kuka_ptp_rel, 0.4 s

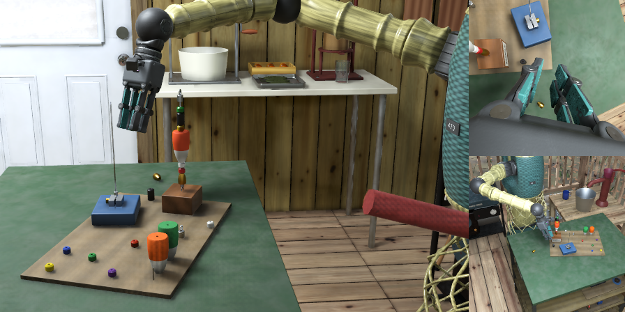R joints 109 38 71 84 108 62 -7, 912 -147 180, 25 29 -92, 76 -65 0, 24. Torso joints 575. Camera 857 1235 531, -12 -95 -30, -99 13 0

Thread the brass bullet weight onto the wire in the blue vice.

PTP_REL {A1 -2.38, A2 -0.12, A3 0.45, A4 -2.48, A5 2.51, A6 6.06, A7 -18.30}
GRIP(27.0)
